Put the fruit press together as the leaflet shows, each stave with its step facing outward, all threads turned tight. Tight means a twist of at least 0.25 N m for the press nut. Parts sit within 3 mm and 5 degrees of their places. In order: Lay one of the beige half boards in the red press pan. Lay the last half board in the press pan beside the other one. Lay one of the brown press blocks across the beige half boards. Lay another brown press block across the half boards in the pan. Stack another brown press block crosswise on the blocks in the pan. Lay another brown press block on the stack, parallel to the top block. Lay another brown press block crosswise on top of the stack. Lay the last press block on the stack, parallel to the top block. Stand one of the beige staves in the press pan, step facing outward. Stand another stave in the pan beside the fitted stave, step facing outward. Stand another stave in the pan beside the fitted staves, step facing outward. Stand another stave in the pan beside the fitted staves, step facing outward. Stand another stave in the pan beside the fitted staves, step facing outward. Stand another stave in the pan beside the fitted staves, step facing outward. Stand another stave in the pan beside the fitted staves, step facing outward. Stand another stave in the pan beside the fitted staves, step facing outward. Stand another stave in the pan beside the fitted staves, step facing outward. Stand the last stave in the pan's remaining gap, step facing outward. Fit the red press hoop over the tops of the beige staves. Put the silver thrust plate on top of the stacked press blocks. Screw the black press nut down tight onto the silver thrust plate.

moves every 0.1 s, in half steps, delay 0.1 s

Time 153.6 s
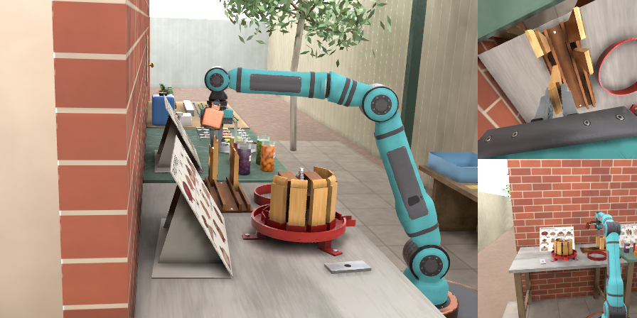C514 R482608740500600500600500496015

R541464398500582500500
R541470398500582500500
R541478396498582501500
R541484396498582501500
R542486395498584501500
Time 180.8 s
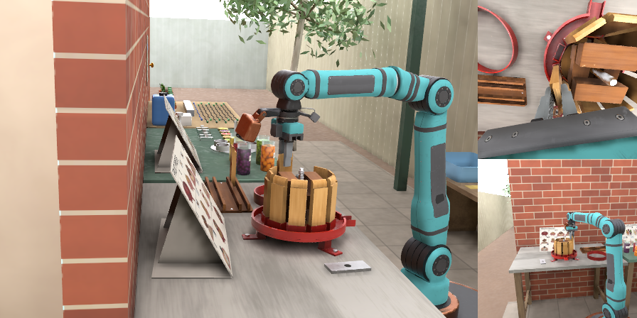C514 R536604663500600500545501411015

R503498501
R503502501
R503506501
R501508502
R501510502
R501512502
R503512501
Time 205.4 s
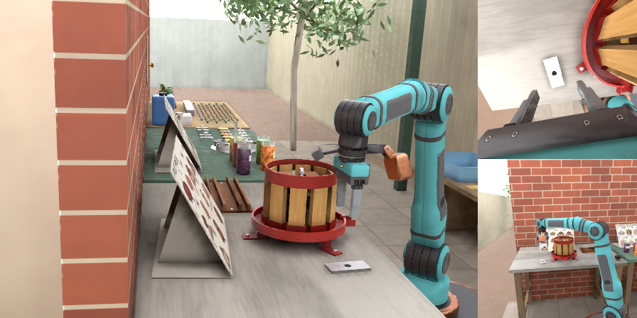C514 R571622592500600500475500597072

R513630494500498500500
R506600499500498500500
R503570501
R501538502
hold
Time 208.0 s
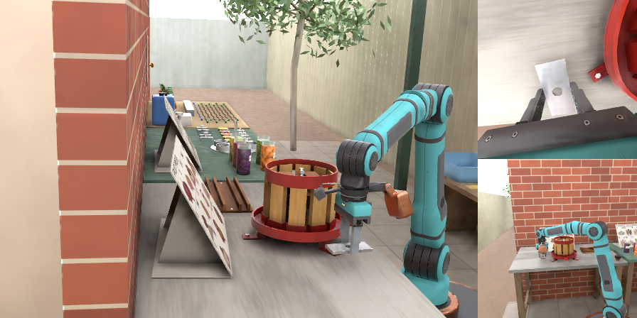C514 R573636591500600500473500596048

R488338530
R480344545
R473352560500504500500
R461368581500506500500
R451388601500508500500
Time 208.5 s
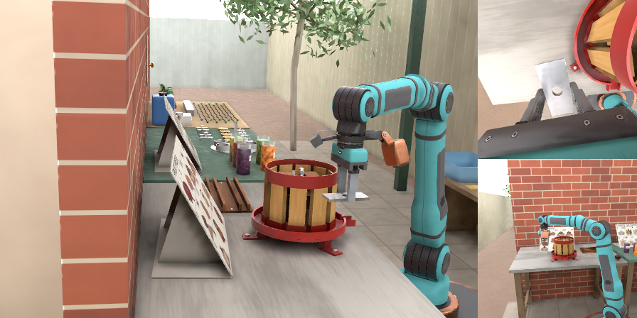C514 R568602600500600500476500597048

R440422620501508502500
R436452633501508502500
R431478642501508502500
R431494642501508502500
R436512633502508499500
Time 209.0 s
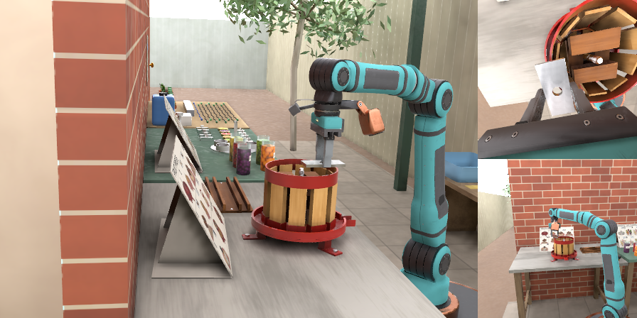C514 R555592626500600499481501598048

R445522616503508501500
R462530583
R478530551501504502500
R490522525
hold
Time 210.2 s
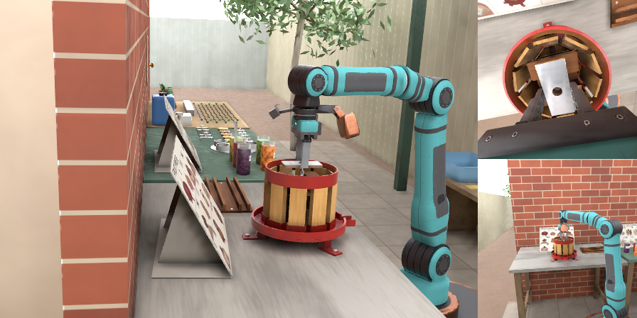C514 R546599642500600500485500599048

R501506502
R501508502
R501508502
R502510504
R502510504
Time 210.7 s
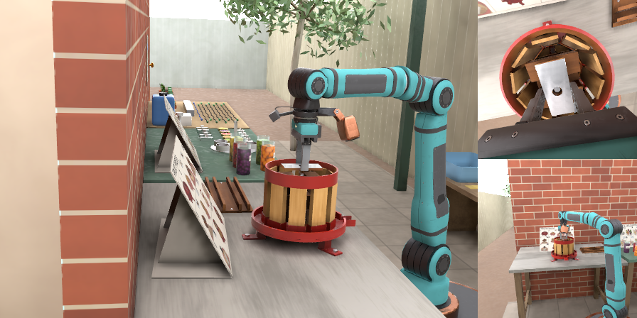C514 R546601642500600500485500599048

R502510504
R503510501
R503510501
R503510501
R501510502
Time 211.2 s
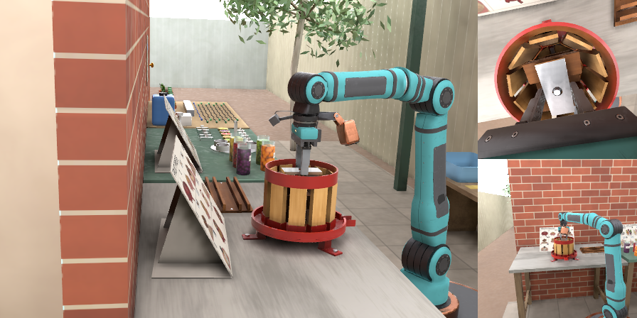C514 R546604642500600500485500599048

R502508504
R502506504
hold
hold
hold
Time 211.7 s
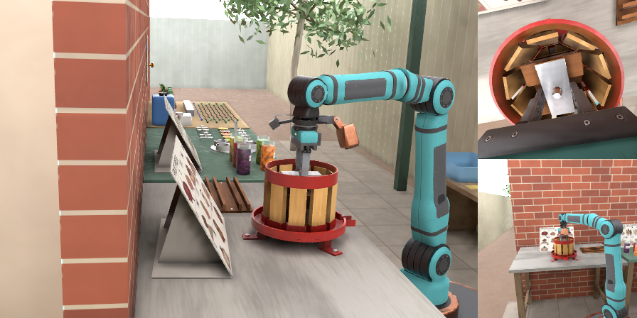C514 R546606642500600500485500599048

R501498502500500500512
hold
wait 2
R501492502
R501480502
R502458508
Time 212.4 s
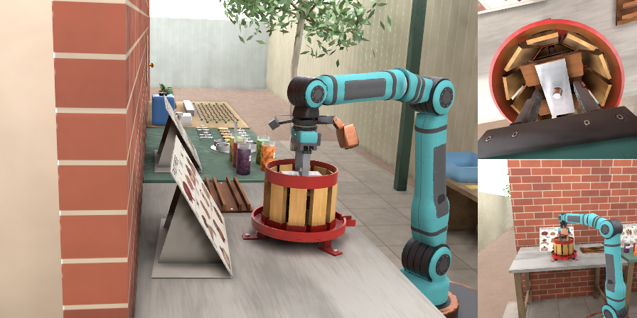C514 R546606642500600500485500599060

R503432516500502500500
R508420540500508500518
R512426570500514500500
R515446604498520501500
R519474631500526500500
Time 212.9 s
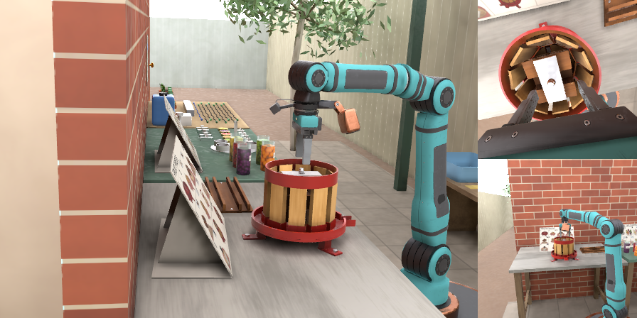C514 R547593649500600500489500599078

R522498647500530500500
R523518653500532500500
R521532654500532500500
R523542653501532502500
R522550651503530501500
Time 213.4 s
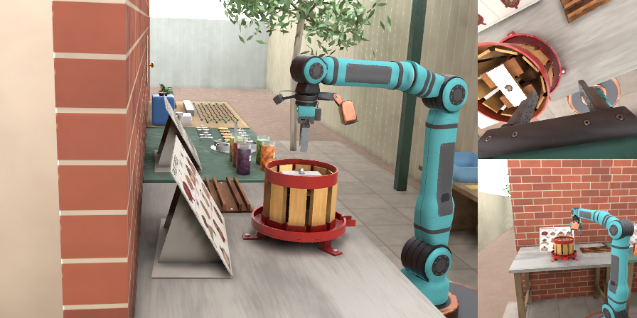C514 R551595678500600499510501599078

R522554651503530501500
R521558650502530499500
R522562647502530499500
R522564647502530499500
R522564647503530501500
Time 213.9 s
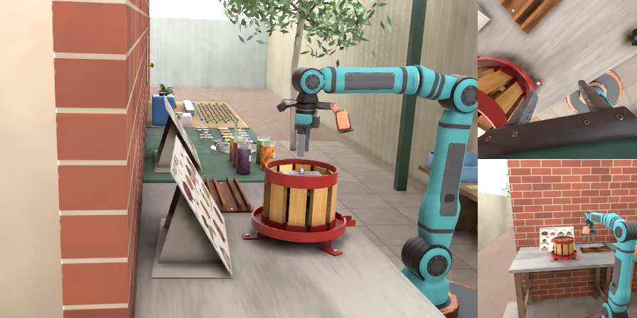C514 R554605706500600499529501596078

R522564647503530501500
R521564645503530501500
R521566645502530499500
R521566645502530499500
R521566645502530499500
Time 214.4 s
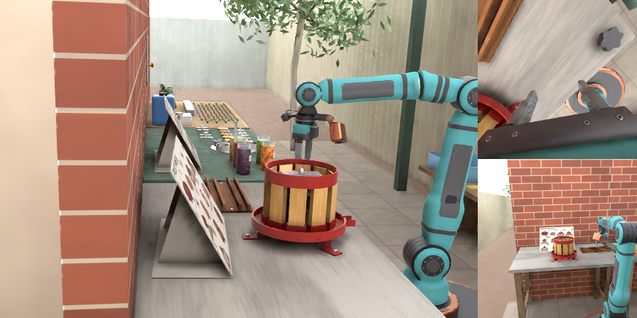C514 R558620738500600499550501586078

R521568645503530501500
R520566637503528501500
R520560624503526501500
R518550600502520499500
R513538572502514499500
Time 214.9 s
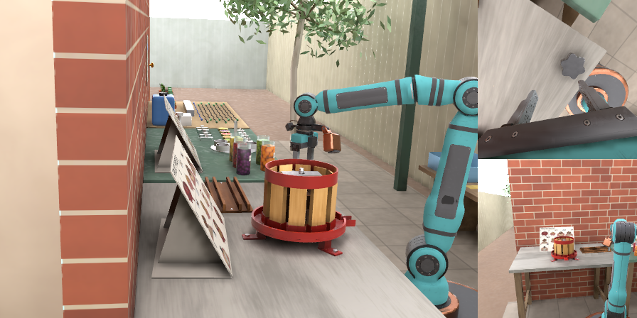C514 R561633766500600499566501575078

R508526543502508499500
R503514521
R502504508503502501500
hold
hold
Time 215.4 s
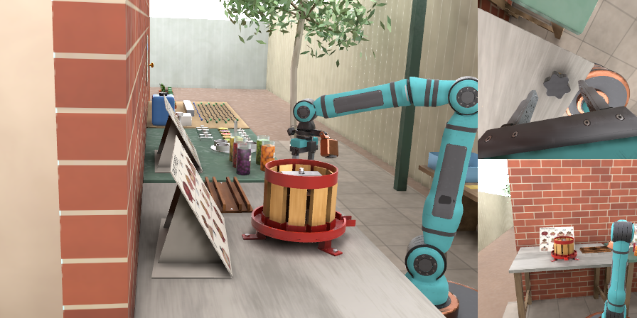C514 R562638774500600500570500571078

R502498499
hold
hold
hold
R501498497
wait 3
R504506498
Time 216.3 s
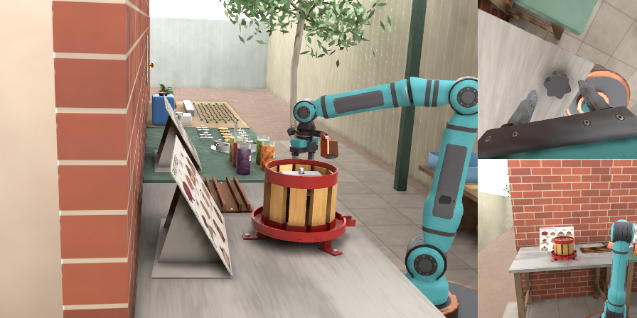C514 R562638773500600500570500571078

R504516498
R504530498
R502540499
R502540499
R502534499
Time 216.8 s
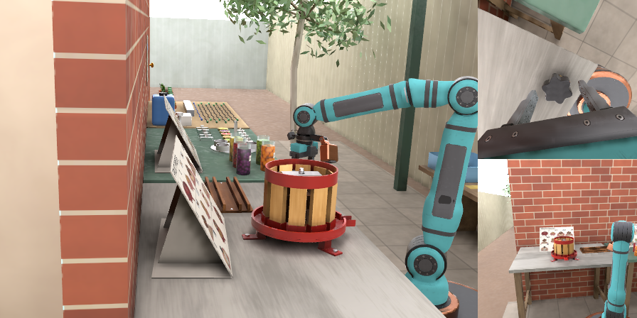C514 R562644773500600500570500571078

hold
R504508500
hold
hold
R502498499
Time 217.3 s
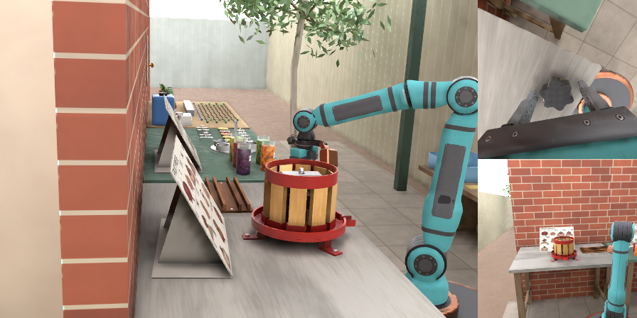C514 R562647773500600500570500571078

R502498499500500500460
R502498499500500500460
R502498499500500500460
R502498499500500500460
R502498499500500500490
R502498499500500500490
R502498499500500500490
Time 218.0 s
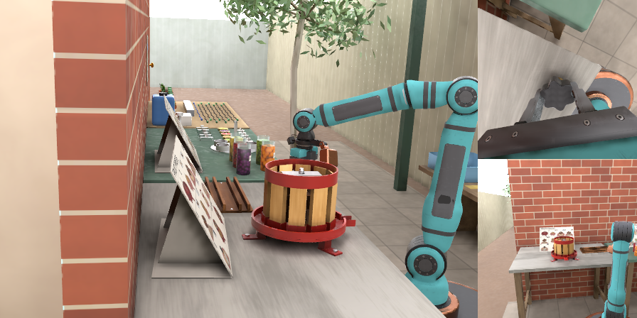C514 R562647773500600500570500571050

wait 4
R502486499
R500470496
R498444479500496500500
R497424457500490500500
R491408427500482500500
R490404401500476500500
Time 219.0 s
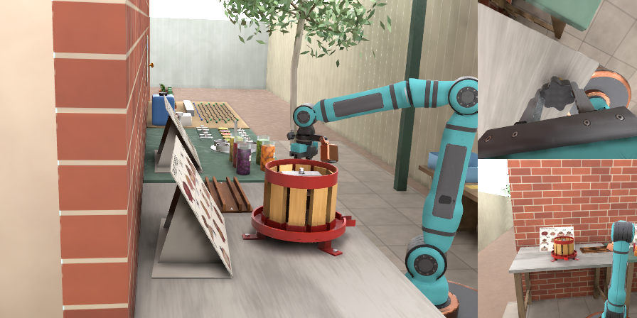C514 R562640771500600500569500573050

R484406381498470501500
R483412368498468501500
R484418361498466501500
R483422359498464501500
R484426357498464501500
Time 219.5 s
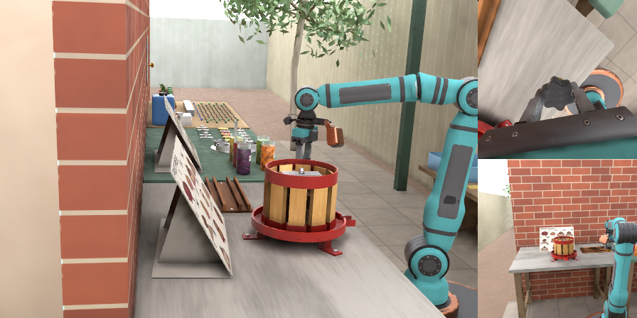C514 R559622747500600501553499585050

R484430357498464501500
R483432355498464501500
R482434353498462501500
R481436351499462498500
R481440351499462498500
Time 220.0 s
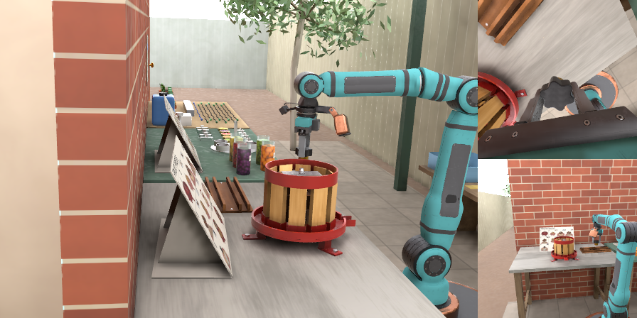C514 R556608718500600501530499595050

R481440351499464498500
R481442351498464501500
R481444351498464501500
R480448349498462501500
R479452348497462499500
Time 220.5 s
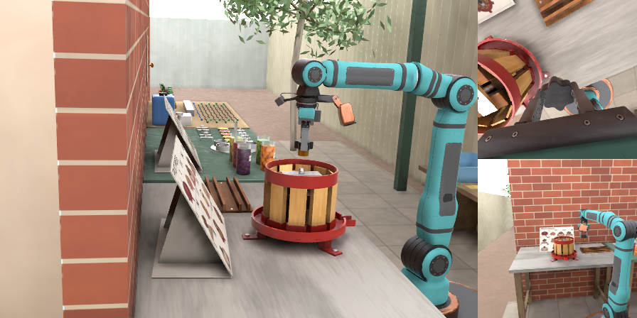C514 R552595685500600501502499600050

R479456348497462499500
R481466347498462501500
R482476349498462501500
R485498367500466500500
R485518392500472500500
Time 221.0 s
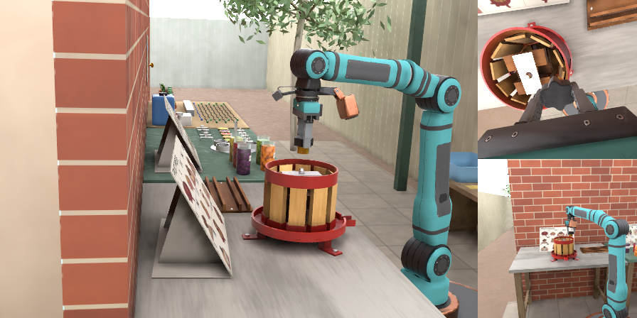C514 R548588654500600501475499597050

R490530429500482500500
R495532462498490501500
R500522487
R501510497
hold
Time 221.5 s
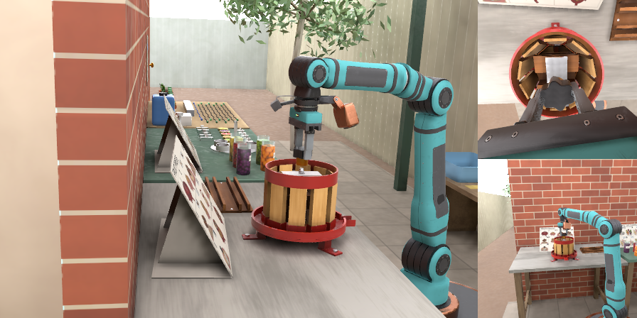C514 R546593642500600501465499594050

hold
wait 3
R502496504
R503496505
hold
hold
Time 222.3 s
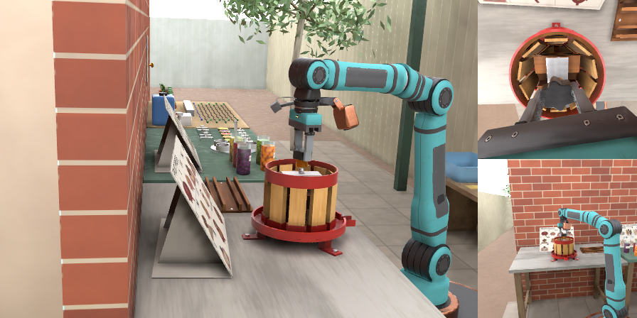C514 R546594642500600500465499594050

R502496504
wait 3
R502498504
R502502504
R502508504
R501510502
R501512502
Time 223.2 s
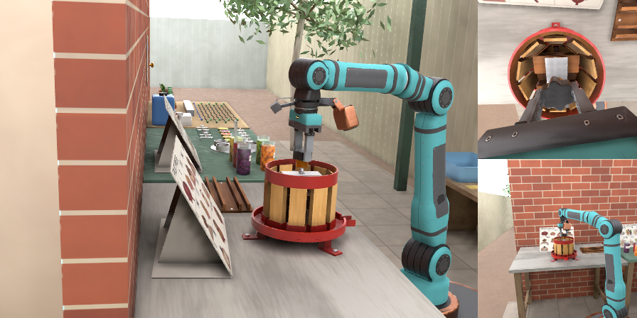C514 R546595642500600500465499594050

R501510502
hold
R502496504
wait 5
R502496504500516500500
R502496504500536500500
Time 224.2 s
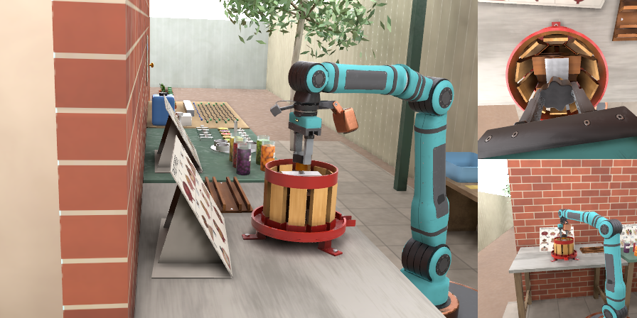C514 R546596642500600500465500594050

R502496504500564500500
R502496504500588500500
R502496504500610500500
R502496504500626500500
R502496504500636500500
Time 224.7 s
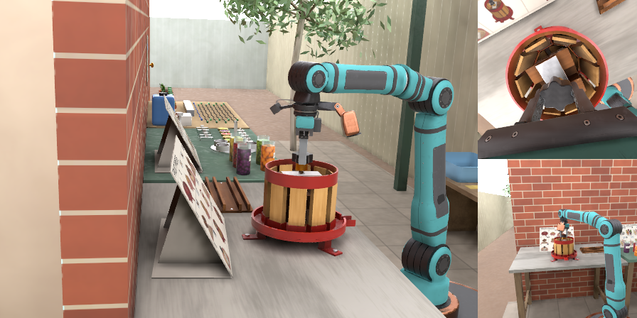C514 R546596642500600501518500598050

R502496504500640500500
R502496504500642500500
R502496504500642500500
R502496504500642500500
R502496504500642500500
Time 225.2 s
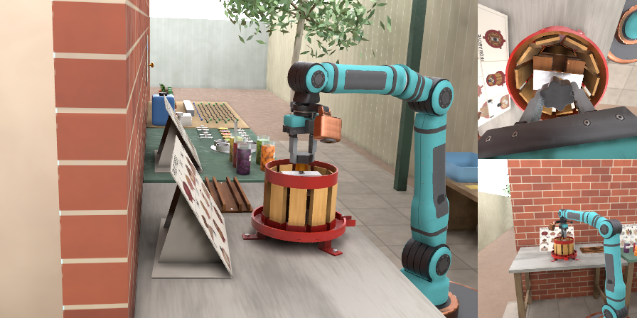C514 R546596642500600500596499529050

R502496504500642500500
R502496504500644500500
R502496504500642500500
R502496504500642500500
R502496504500642500500
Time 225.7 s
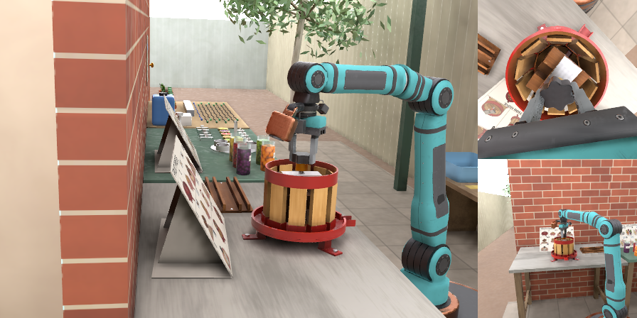C514 R546596642501600500581499442050

R502496504500642500500
R502496504500640500500
R502496504500640500500
R502496504500640500500
R502496504500642500500
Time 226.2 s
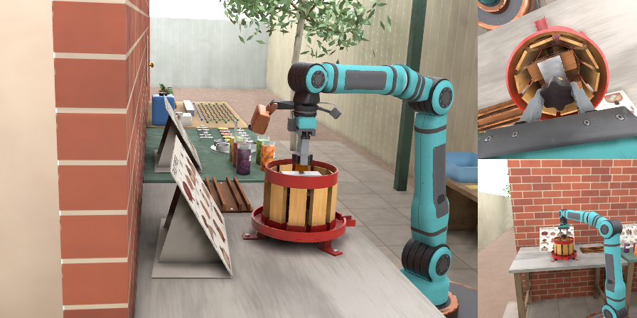C514 R546597642500600499484499401050

R502496504500642500500
R502496504500642500500
R502496504500640500500
R502496504500640500500
R502496504500640500500
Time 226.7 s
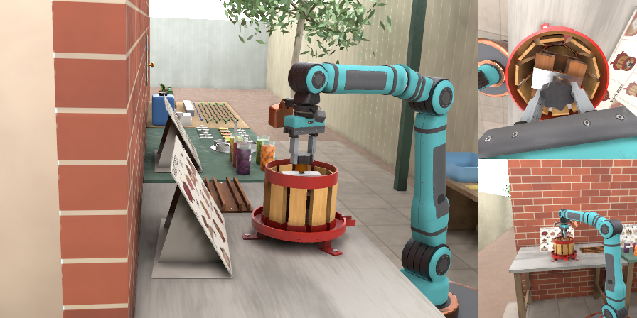C514 R546597642500600500412500452050

R502496504500640500500
R502496504500630500500
R502496504500616500500
R502496504500594500500
R502496504500572500500
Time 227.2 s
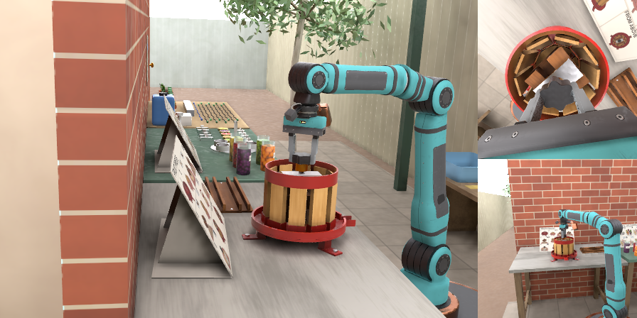C514 R546597642499600500409500541050

R502496504500546500500
hold
hold
hold
hold
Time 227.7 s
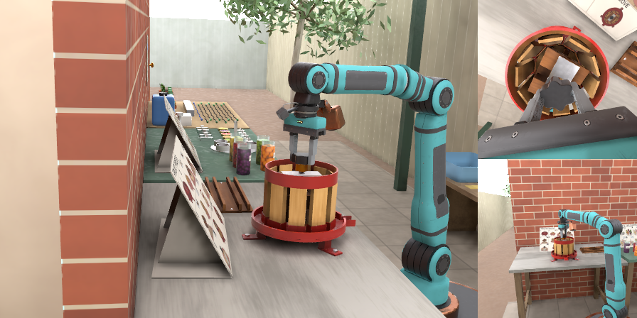C514 R546597642500600500423500564050

R502498504500500500518
hold
R502498504
hold
R501496502500496500500
R502496504500480500500
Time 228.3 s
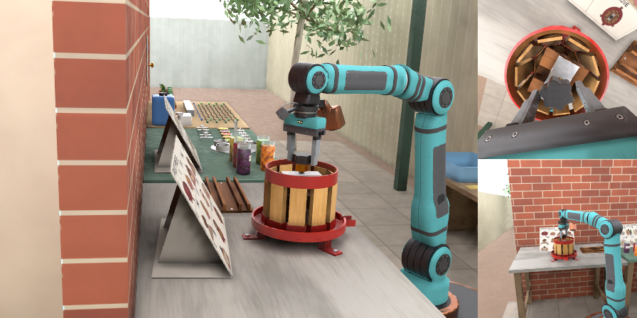C514 R546597642500600500423500564068

R501496502500460500500
R502498504500432500500
R503498501500408500500
R503498501500386500500
R503496501500372500500
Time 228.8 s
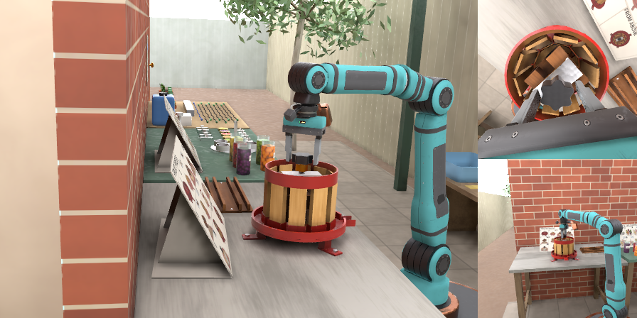C514 R546597642500600500402500520068

R501498502500364500500
R502498504498360501500
R502498504498358501500
R504496503498358501500
R504496503500358500500
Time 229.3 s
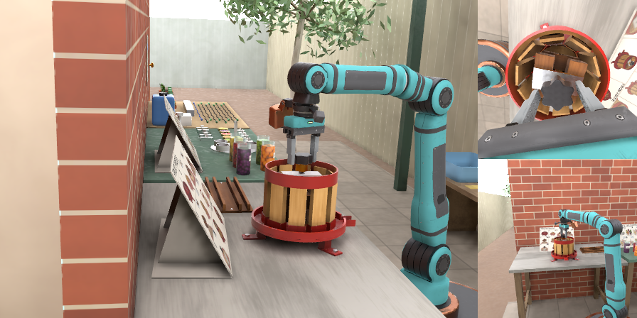C514 R546597642500600500430500429068

R501498502500358500500
R501498502498358501500
R501498502498358501500
R502496504498358501500
R502496504498358501500
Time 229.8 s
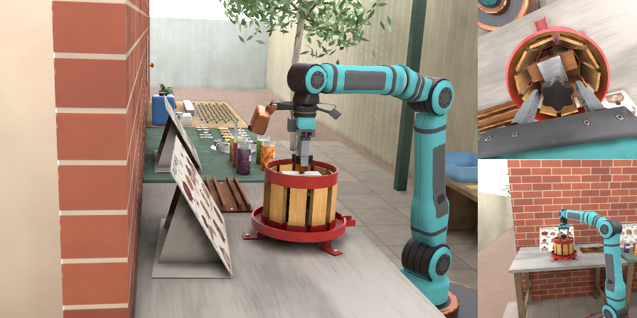C514 R546597642501600500513500401068

R502496504498358501500
R502498504498358501500
R502498504500358500500
R501498502500358500500
R501498502499360498500
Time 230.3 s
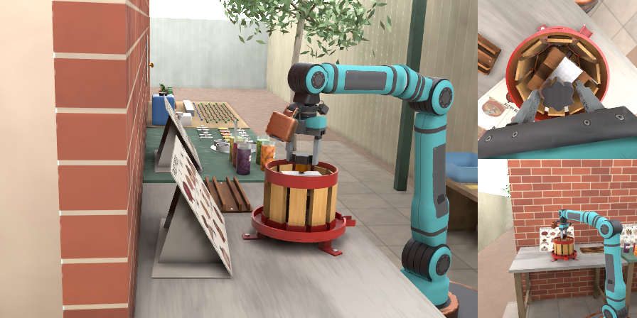C514 R546597642500600501595500469068

R503496501499360498500
R502496504499358498500
R502496504500358500500
R501498502500360500500
R501498502500368500500
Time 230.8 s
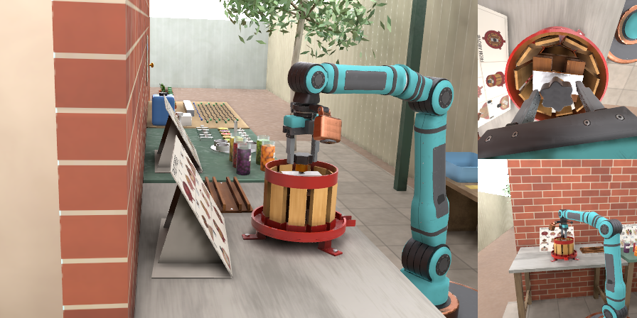C514 R546597642500600501577500564068

R501498502499380498500
R501498502499402498500
R501496502500424500500
R503496501500452500500
R504496503500476500460
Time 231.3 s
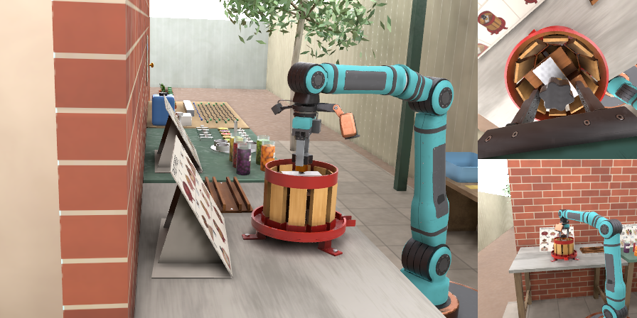C514 R546597642500600500523500597068

R504498503500492500460
R502498504500500500460
R502498504500500500490
R502498504500504500490
R502498504500520500490
R502498504500540500500
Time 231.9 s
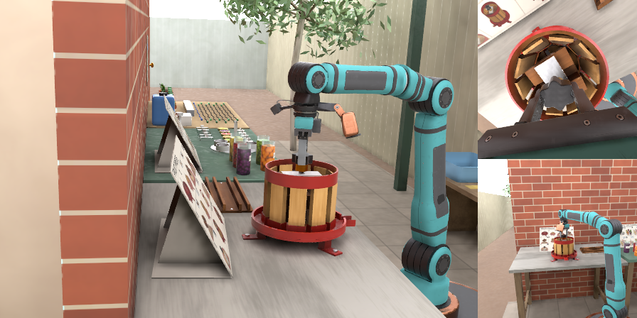C514 R546597642500600500519500598050

R502498504500568500500
R502498504500592500500
R502498504500614500500
R502498504500630500500
R502498504500638500500
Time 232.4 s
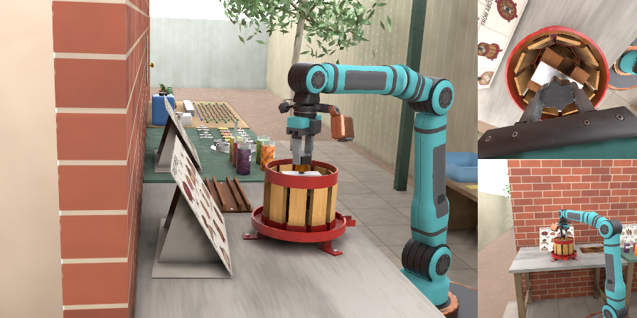C514 R546597642500600500574500568050

R503498505500642500500
R503498505500644500500
R503498505502644499500
R503498505502644499500
R503498505500644500500
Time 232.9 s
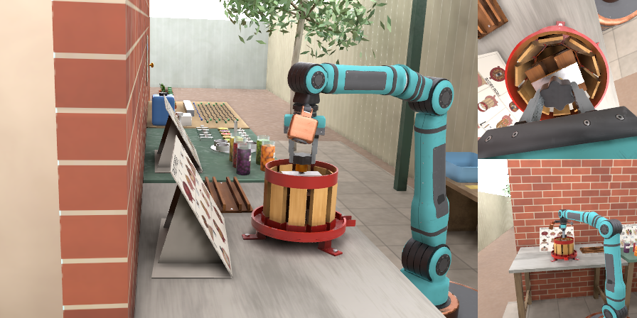C514 R546597642500600500597500474050

R502498504500644500500
R502498504500644500500
R502498504500644500500
R502498504500644500500
R502498504500644500500
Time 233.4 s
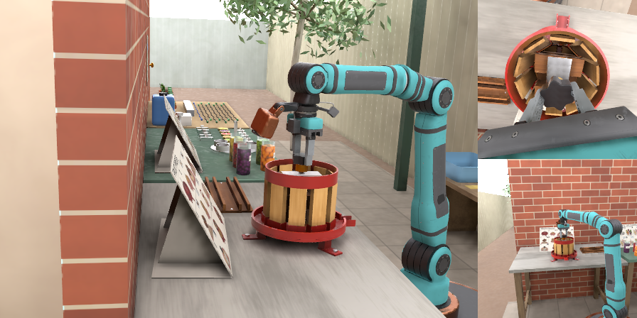C514 R546597642500600500529500404050

R502498504499644498500
R502498504500644500500
R502498504500644500500
R502498504500644500500
R502498504500642500500
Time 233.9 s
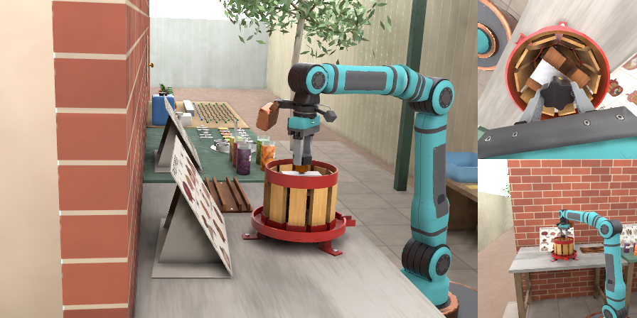C514 R546597642500600500433500426050

R502498504500642500500
R502498504500642500500
R502498504500640500500
R502498504500632500500
R502498504500620500500
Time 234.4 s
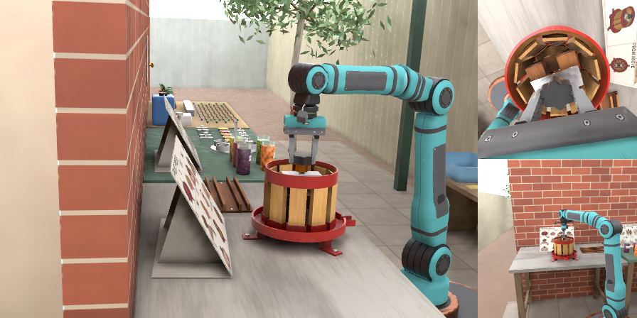C514 R546597642500600500400500507050

R502498504500598500500
R502498504500576500500
R502498504500548500500
hold
hold
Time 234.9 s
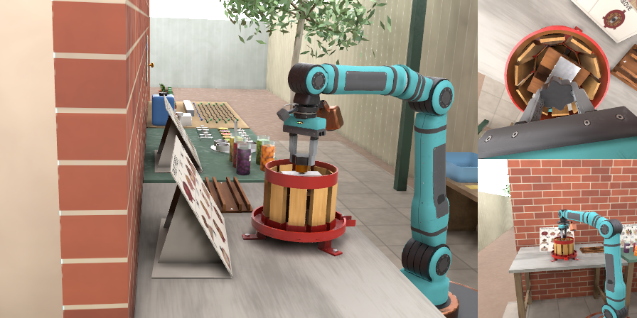C514 R546597642500600500422500563050

hold
hold
R502498504500500500518
hold
hold
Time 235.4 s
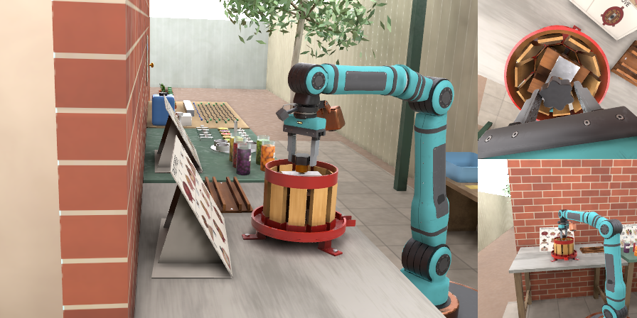C514 R546597642500600500423500564068

hold
R501498502500496500500
R502498504500480500500
R502498504500460500500
R502498504500432500500
R503496501498410501500
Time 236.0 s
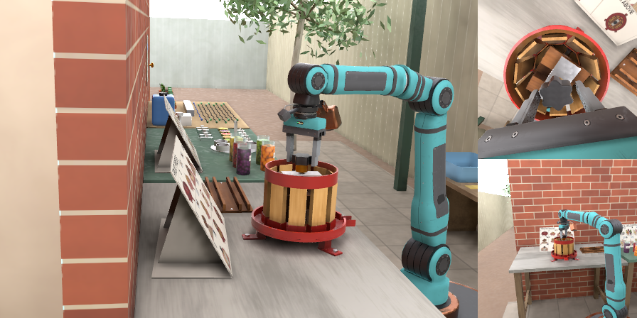C514 R546597642500600500413500548068

R503496501498386501500
R503496501498372501500
R502498504500362500500
R501498502500360500500
R501498502500358500500
